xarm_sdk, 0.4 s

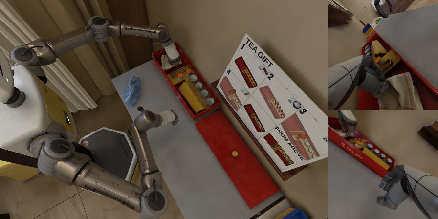R 545 -206 113, 0 0 -100, 100 1 0, 24, tips 15 31 134, 25 71 135, 6 71 135, -12 71 132. L 781 141 52, 14 0 -99, -1 100 0, 0, tips 17 -43 133, 18 -59 134, 7 -49 68, -11 -47 60. Base. Camera 402 -562 1169, 14 37 -92, 88 -48 -6
right.set_servo_cartesian([545.1, -205.8, 113.0, 179.9, -0.1, 90.4])
right.set_gripper_position(199)
right.move_thumb(15.3, 30.5, 134.2)
right.move_index(24.5, 70.9, 135.3)
right.move_middle(6.3, 71.2, 135.3)
right.move_ring(-11.5, 71.1, 131.5)
left.set_servo_cartesian([780.9, 140.6, 52.3, 179.9, 8.1, -179.5])
left.set_gripper_position(0)
left.move_thumb(17.4, -42.8, 133.0)
left.move_index(18.0, -58.8, 133.9)
left.move_middle(7.1, -48.9, 67.9)
left.move_ring(-11.1, -46.7, 60.3)
base.move(0.0, 0.0, 0.0)

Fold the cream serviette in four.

right.set_servo_cartesian([545.1, -205.7, 112.9, 179.9, -0.1, 90.4])
right.set_gripper_position(201)
right.move_thumb(15.0, 30.6, 134.2)
right.move_middle(6.3, 71.5, 135.2)
left.set_servo_cartesian([780.8, 120.2, 52.4, 180.0, 8.2, -179.5])
left.move_thumb(18.3, -55.3, 128.1)
left.move_index(20.0, -46.8, 129.0)
left.move_middle(7.1, -48.8, 67.7)
left.move_ring(-11.0, -46.8, 60.3)
